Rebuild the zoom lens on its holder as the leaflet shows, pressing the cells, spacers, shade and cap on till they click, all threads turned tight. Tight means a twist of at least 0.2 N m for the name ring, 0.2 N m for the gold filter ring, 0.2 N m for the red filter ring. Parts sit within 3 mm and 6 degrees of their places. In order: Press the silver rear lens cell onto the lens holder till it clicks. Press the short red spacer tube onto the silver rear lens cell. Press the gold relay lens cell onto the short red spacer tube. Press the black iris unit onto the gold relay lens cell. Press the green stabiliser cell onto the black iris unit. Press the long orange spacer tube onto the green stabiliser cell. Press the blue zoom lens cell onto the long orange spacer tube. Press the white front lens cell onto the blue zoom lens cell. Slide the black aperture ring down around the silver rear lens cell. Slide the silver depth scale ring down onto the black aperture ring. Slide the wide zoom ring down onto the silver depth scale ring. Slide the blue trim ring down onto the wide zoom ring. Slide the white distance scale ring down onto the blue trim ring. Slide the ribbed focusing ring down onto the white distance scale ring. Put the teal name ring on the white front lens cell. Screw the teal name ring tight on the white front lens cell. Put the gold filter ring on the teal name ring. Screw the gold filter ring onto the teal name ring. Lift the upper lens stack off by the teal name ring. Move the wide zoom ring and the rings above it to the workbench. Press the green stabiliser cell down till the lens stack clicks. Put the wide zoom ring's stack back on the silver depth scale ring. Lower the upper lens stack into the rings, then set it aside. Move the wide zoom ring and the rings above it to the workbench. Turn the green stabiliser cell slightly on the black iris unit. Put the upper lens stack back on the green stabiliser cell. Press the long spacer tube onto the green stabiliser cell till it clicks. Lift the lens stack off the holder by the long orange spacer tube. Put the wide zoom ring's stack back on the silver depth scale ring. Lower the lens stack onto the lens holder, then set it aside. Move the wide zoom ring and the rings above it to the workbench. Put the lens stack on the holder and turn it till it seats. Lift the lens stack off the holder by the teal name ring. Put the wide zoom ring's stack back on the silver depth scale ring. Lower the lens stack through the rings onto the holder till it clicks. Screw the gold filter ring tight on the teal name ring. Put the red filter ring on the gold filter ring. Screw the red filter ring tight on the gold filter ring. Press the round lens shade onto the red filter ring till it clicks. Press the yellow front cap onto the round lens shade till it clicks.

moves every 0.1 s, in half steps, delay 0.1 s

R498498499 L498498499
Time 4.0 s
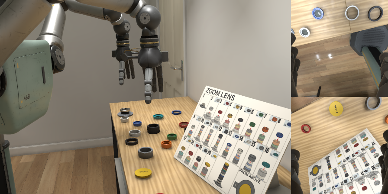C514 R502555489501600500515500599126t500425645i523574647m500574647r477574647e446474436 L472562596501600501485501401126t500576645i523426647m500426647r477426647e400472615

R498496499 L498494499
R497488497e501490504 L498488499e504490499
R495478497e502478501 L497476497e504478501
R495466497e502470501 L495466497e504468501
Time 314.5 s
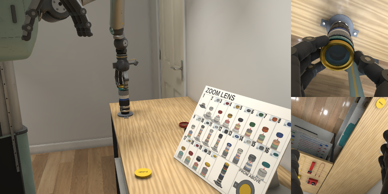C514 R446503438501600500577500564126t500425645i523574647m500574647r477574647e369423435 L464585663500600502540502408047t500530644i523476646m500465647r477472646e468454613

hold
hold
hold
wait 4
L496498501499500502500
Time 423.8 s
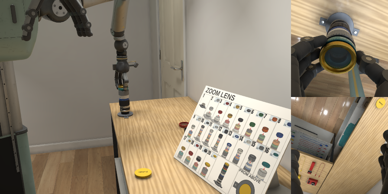C514 R446503438501600500577500564126t500425645i523574647m500574647r477574647e369423435 L463587663499600501540501408049t500532645i523473646m500465646r477473646e474461610

L498510499
hold
Lt500474492r500509498
hold
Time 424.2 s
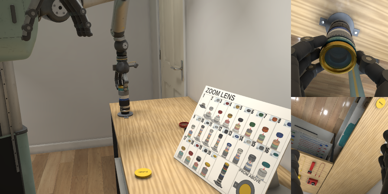C514 R446503438501600500577500564126t500425645i523574647m500574647r477574647e369423435 L463588663499600501540502408049t500532645i523473646m500465646r477474645e474462610

hold
hold
L497510497
L495514497
L495514497
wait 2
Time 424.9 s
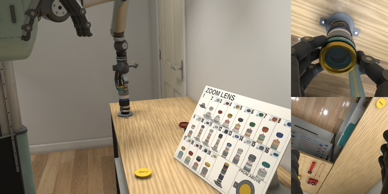C514 R446503437501600500577500564126t500425645i523574647m500574647r477574647e369423436 L463588663499600502540502408049t500532645i523473646m500465646r477474645e474462610

hold
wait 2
L497516497
L497518497
L497518497t500473491m500519497r500510498
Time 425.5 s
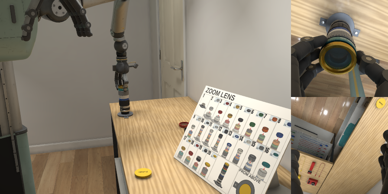C514 R446503438501600500577500564126t500425645i523574647m500574647r477574647e369423436 L463589663499600502540502408049t500532645i523473646m500465646r477474645e474462610

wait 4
L497518497
L497520497
hold
L497520497
hold
hold
hold
L497516497
L498510499
L496508501
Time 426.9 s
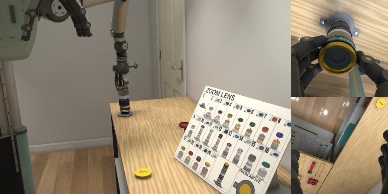C514 R446503438501600500577500564126t500425645i523574647m500574647r477574647e369423436 L463589663499600502540502408049t500531644i523472646m500465646r477474645e474463610

L496504501
hold
hold
hold
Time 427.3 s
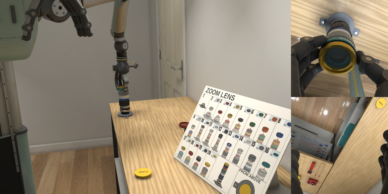C514 R446503438501600500577500564126t500425645i523574647m500574647r477574647e369423436 L463589663499600501540502408049t500531644i523472646m500464647r477473646e474462610

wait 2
L498502499
L495502497500502500500
L496502499500512500500
L496502499498522500500
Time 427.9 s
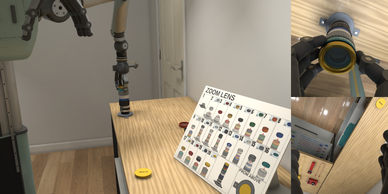C514 R446502438501600500577500564126t500425645i523574647m500574647r477574647e369423436 L463589663499600502538502407049t500531644i523472646m500464647r477473646e474462610

L494502499498526500500
L494502499500522500500
L494502499500504498500
L496502499498484499500
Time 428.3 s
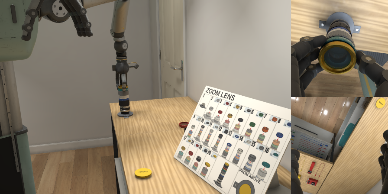C514 R446502438501600500577500564126t500425645i523574647m500574647r477574647e369423436 L463589663499600502523502403049t500531644i523472646m500464647r477473646e475462609

L496502501498476500500
L496502501500474500500
L496502499500472500500
L496502499498476500500
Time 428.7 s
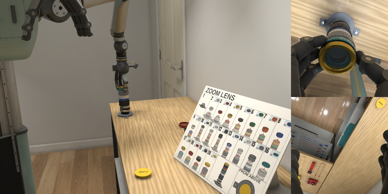C514 R446502438501600500577500564126t500425645i523574647m500574647r477574647e369423436 L463589663499600502540502408049t500531644i523472646m500464647r477473646e474462610

L496502499498494500500
L494502499498512500500
L494502499500514500500
hold
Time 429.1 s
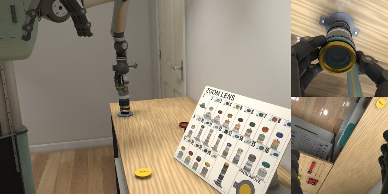C514 R446502438501600500577500564126t500425645i523574647m500574647r477574647e369423435 L463589663499600501541502409049t500531644i523472646m500464647r477474646e474462610

hold
L496502499498500500500
hold
hold
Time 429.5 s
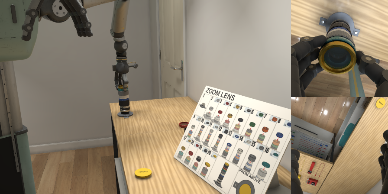C514 R446503438501600500577500564126t500425645i523574647m500574647r477574647e369423435 L463589663499600501540502408049t500531644i523472646m500464647r477474646e474462610

L496502499500512500500
L498502499500522500500
L498502499498526500500
L498502500498524500500
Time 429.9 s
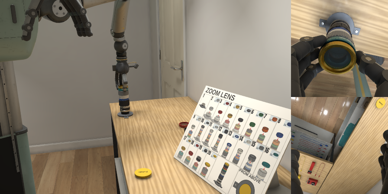C514 R446502438501600500577500564126t500425645i523574647m500574647r477574647e369423435 L463589663499600502530502405049t500531644i523472646m500464647r477474646e475462609

L498502500498506500500
L500502500500484498500
L500502500500474498500
L500502500498474500500
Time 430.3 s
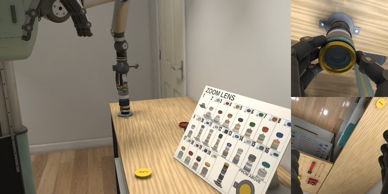C514 R446502438501600500577500564126t500425645i523574647m500574647r477574647e369423436 L463589663499600502528502404049t500531644i523472646m500464647r477473646e475462609

L500502500498474500500
L500502500500472500500
L502502500500472500500
L502502500500478498500
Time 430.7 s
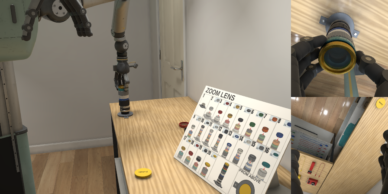C514 R446503438501600500577500564126t500425645i523574647m500574647r477574647e369423436 L463589663498600501549502413049t500531644i523472646m500464647r477473646e474462610

L500502500500496498500
L500502500498514499500
L500502500498524500500
L500502498500524500500
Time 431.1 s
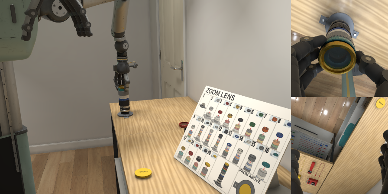C514 R446502438501600500577500564126t500425645i523574647m500574647r477574647e369423436 L463589663498600501548502412049t500531644i523472646m500464647r477473646e474462610

L500502498500516498500
hold
hold
hold
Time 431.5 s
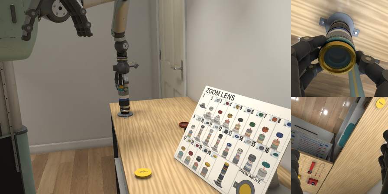C514 R446503438501600500577500564126t500425645i523574647m500574647r477574647e369423436 L463589663498600502540502408049t500531644i523472646m500464647r477473646e475462609

hold
L498502500
L496502499
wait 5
L498502500498510500500
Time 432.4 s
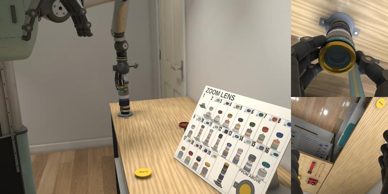C514 R446503438501600500577500564126t500425645i523574647m500574647r477574647e369423436 L463589663499600502540502408049t500531644i523472646m500464647r477473646e475462609

L498502500498518500500
L499502502500520498500
L499502502500518498500
L499502502498504500500
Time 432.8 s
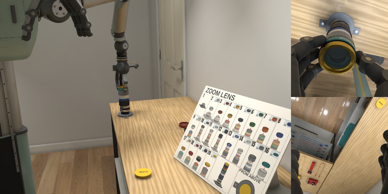C514 R446503438501600500577500564126t500425645i523574647m500574647r477574647e369423436 L463589663499600502530502405049t500531644i523472646m500464647r477473646e475463609

L499502502498490500500
L499502502500482500500
L498502500500480500500
L498502500500486498500
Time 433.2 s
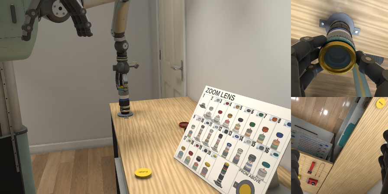C514 R446503438501600500577500564126t500425645i523574647m500574647r477574647e369423436 L463589663498600501534502406049t500531644i523472646m500464647r477473646e475463609

hold
hold
hold
hold
L497502503500508500500
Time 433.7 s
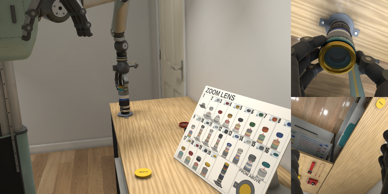C514 R446503438501600500577500564126t500425645i523574647m500574647r477574647e369423436 L463589663499600501539502408049t500531644i523472646m500464647r477473646e475463610

L497502503500518500500
L497502503500522500500
L497502503498518500500
L496502501498502500500
